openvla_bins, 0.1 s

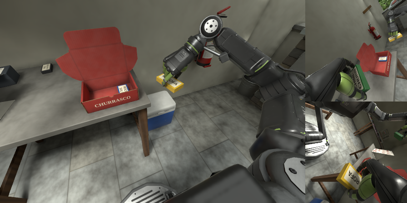R 73 -88 498, -22 47 86, -77 45 -44, 35, tips 15 12 124, 15 79 125, 6 45 63, -10 43 56, -22 42 51. L -416 -104 178, 4 43 90, -37 85 -38, 56, tips 15 1 126, 15 -95 126, 6 -45 63, -10 -43 56, -22 -42 51. Base. Camera 425, 0 -70 -72

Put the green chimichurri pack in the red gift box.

104 128 130 128 131 133 54 128 128 128 128 128 128 128 128 128 128 128 128 128 128 128 127 128 129 128 128 128 109 128 128 128 128 128 128 128 128 128 128 128 128 128 128 128 128 128 128
